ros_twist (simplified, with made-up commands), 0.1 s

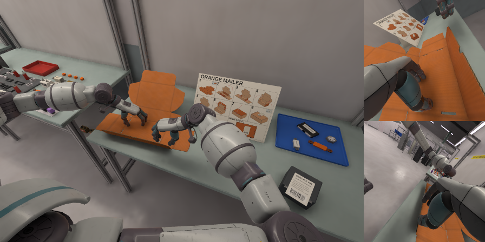R 580 -170 121, -2 26 -96, -7 96 27, 40, tips 21 28 153, 30 89 154, 6 88 154. L 702 94 23, 1 0 -100, -46 89 0, 66, tips 22 -15 153, 30 -101 155, 6 -102 155. Base. Camera 133 -469 772, 65 29 -71, 38 -92 -3

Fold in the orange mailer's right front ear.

right_twist: {linear: {x: -0.009, y: -0.002, z: -0.001}, angular: {x: 0.02, y: -0.02, z: -0.02}}
right_gripper: {position: 0.040}
right_thumb: {thumb_x: 0.000, thumb_y: 0.000, thumb_z: 0.000}
right_index: {index_x: 0.000, index_y: -0.014, index_z: 0.002}
right_middle: {middle_x: 0.000, middle_y: 0.000, middle_z: 0.000}
left_twist: {linear: {x: 0.000, y: 0.000, z: 0.000}, angular: {x: 0.00, y: 0.00, z: 0.00}}
left_gripper: {position: 0.068}
left_thumb: {thumb_x: 0.000, thumb_y: 0.000, thumb_z: 0.000}
left_index: {index_x: 0.000, index_y: 0.000, index_z: 0.000}
left_middle: {middle_x: 0.000, middle_y: 0.000, middle_z: 0.000}
cmd_vel: {linear: {x: 0.000, y: 0.000}, angular: {z: 0.00}}
